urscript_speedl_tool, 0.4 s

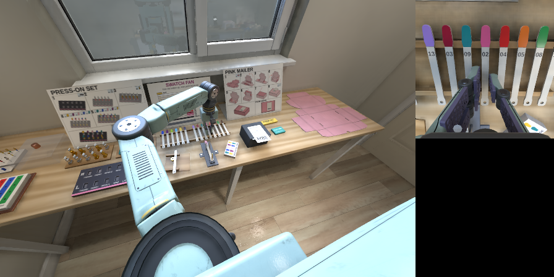R 6 558 572, 0 100 0, 96 0 27, 14. Base. Camera 589, 0 74 67, 100 0 0

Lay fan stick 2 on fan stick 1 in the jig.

speedl(in_tool([0.000, 0.000, 0.000, 0.00, 0.00, 0.00]), a=5)
rq_move(240)
set_base([0.000, 0.000, 0.000])
